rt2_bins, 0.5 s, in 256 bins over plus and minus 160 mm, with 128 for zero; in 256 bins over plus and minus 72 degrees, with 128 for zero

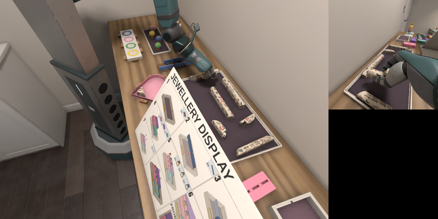R 118 -621 941, 49 -37 -79, -60 -80 1, 8, tips 15 30 124, 15 62 125, 6 44 66. Base. Camera -442 -724 1396, 51 32 -80, 50 -86 -2

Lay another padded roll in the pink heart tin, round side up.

0 123 128 129 132 132 131 255 128 128 128 128 128 128 128 129 125 128 128 128
